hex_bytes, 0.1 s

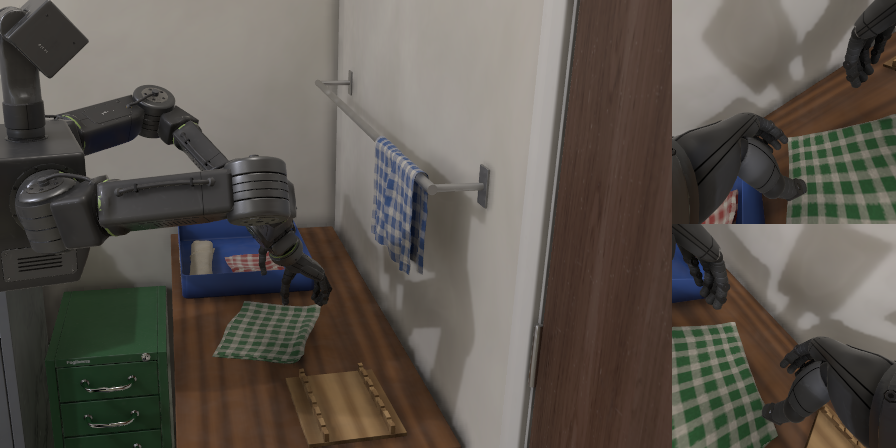R -57 672 1472, -13 99 9, 89 8 45, 52, tips 12 8 104, 18 71 105, 3 72 105, -11 72 102, -23 74 92. L -110 671 1614, -3 99 -15, -95 -8 -30, 51, tips 13 -8 104, 18 -72 105, 3 -72 106, -11 -72 102, -23 -74 92. Base. Camera 781, 1 33 94, 100 -2 0

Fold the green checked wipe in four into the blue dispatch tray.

8388007CB8197EC73E4E98008008008008008008008008008008008008008147F97E18737C680D80D77F4E78008008008008008008008008008008008007FF7EF7F9800800800
